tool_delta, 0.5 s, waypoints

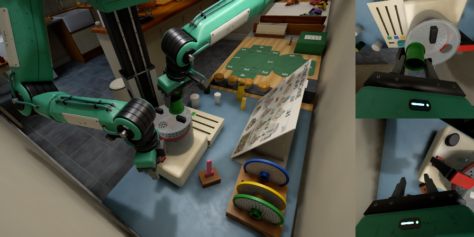R -126 452 265, 0 100 0, 2 0 100, 50. L -60 361 471, -21 95 23, -76 0 -65, 51. Base. Camera 628, -9 69 72, 99 13 0

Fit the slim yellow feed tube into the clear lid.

R501499501 L501500499500500500519 B500500500
